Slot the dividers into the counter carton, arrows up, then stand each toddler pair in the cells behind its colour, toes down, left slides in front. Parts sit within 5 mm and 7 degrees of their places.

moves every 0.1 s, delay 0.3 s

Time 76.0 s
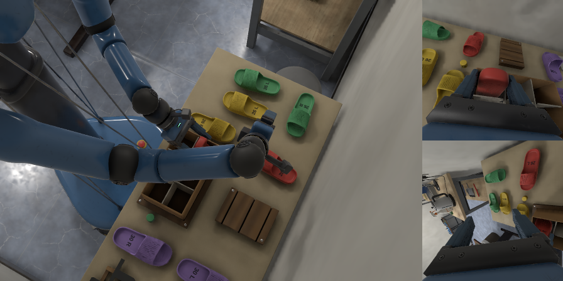C571 R535760349527576559466565431084e446747321 L494807350569560459453494412069e413777443

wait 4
L501500500500500501500
L501500499501500501500
L502500499501500501500
L502500499501500502500
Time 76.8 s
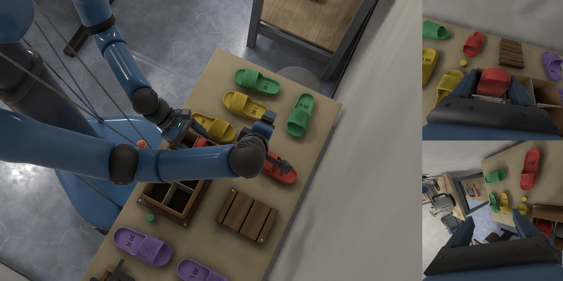C571 R535760349527576559466565431084e446747321 L494807350569560459453494412069e413777443

hold
hold
hold
L499500500500501500476
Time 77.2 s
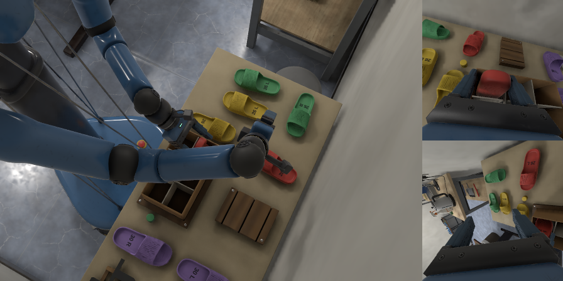C571 R535760349527576559466565431084e446747321 L494808350568562460454494412069e413777441

hold
hold
hold
hold
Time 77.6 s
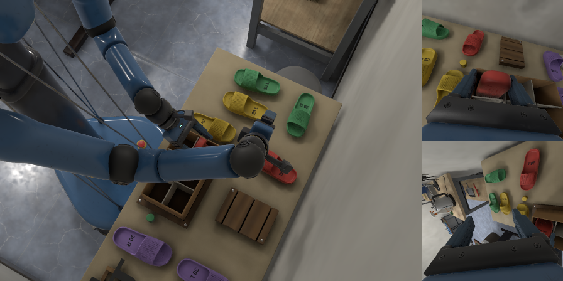C571 R535760349527576559466565431084e446747321 L494808350567562460453494412068e413777441

hold
L500499500
L500498500499499499500
L499497501
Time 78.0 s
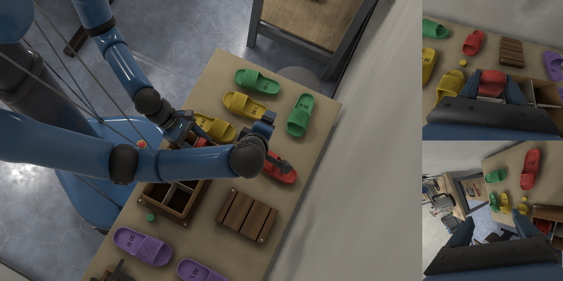C571 R535760349527576559466565431084e446747321 L494808350567562460453494412050e413777441

L498498501498500499500
L498499501
L499500500
L499501500499500499514
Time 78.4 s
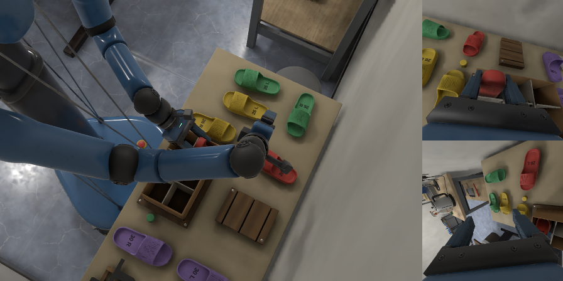C571 R535760349527576559466565431084e446747321 L494807350568561460453494412048e413777442

hold
hold
hold
hold
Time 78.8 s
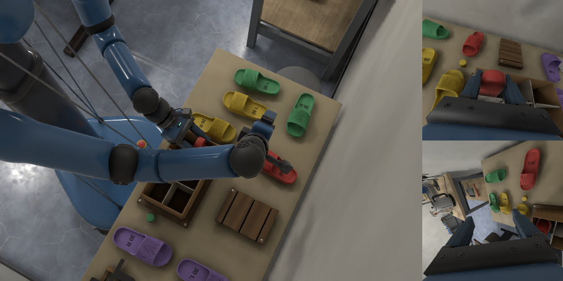C571 R535760349527576559466565431084e446747321 L494807350569559459453493412048e412777443

hold
hold
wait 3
L500500500500500500507
hold
